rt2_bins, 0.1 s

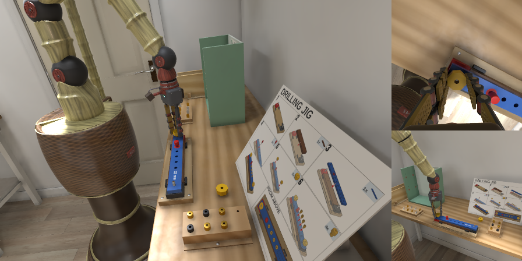R 448 1 75, 0 0 -100, 73 -68 0, 32. Base. Camera 777 -727 488, -29 83 -47, 96 26 -12

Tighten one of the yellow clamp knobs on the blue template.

0 128 128 128 128 129 86 211 128 128 128
